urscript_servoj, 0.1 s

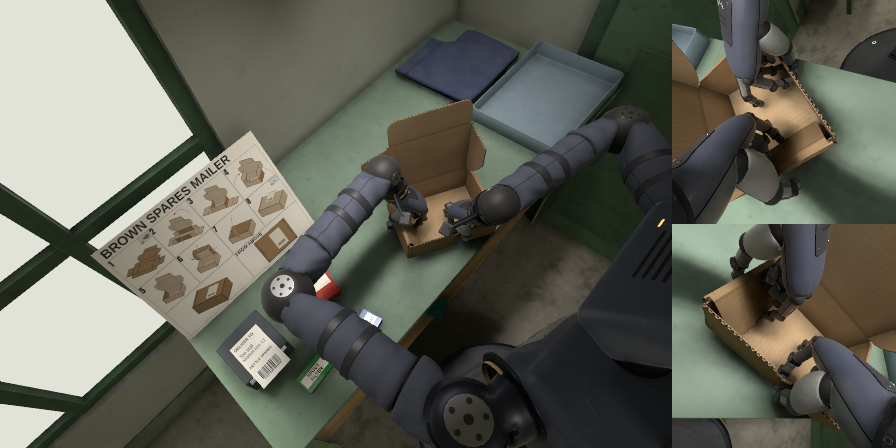R joints 83 27 -90 125 60 -95 99, 404 -35 829, -23 1 -97, 97 -4 -23, 37, tips 16 40 123, 22 55 124, 2 129 119, -12 50 121, -28 50 109. L joints 89 30 -91 95 99 -73 -36, 496 72 839, 5 32 -95, 15 93 33, 32, tips 15 -19 124, 15 -88 125, 6 -43 73, -10 -40 66, -21 -39 59. Torso joints 574. Camera 69 321 1712, 51 -11 -86, -43 -89 -14
servoj([1.4511, 0.4730, -1.5676, 2.1810, 1.0488, -1.6592, 1.7267]) # right
rq_move(158) # right
set_thumb([0.016, 0.040, 0.123]) # right
set_index([0.022, 0.055, 0.124]) # right
set_middle([0.002, 0.129, 0.119]) # right
set_ring([-0.012, 0.050, 0.121]) # right
set_little([-0.028, 0.050, 0.109]) # right
servoj([1.5503, 0.5311, -1.5963, 1.6503, 1.7346, -1.2808, -0.6369]) # left
rq_move(171) # left
set_thumb([0.015, -0.019, 0.124]) # left
set_index([0.015, -0.088, 0.125]) # left
set_middle([0.006, -0.043, 0.073]) # left
set_ring([-0.010, -0.040, 0.066]) # left
set_little([-0.021, -0.039, 0.059]) # left
set_torso([0.574])

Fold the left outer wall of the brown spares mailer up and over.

servoj([1.4388, 0.4752, -1.5728, 2.1658, 1.0619, -1.6444, 1.7092]) # right
rq_move(197) # right
set_thumb([0.016, 0.054, 0.119]) # right
set_index([0.020, 0.046, 0.122]) # right
set_middle([0.004, 0.125, 0.121]) # right
set_ring([-0.012, 0.049, 0.120]) # right
servoj([1.5708, 0.4856, -1.6292, 1.6320, 1.6930, -1.3231, -0.5998]) # left
rq_move(176) # left
set_thumb([0.015, -0.021, 0.124]) # left
set_middle([0.006, -0.043, 0.074]) # left
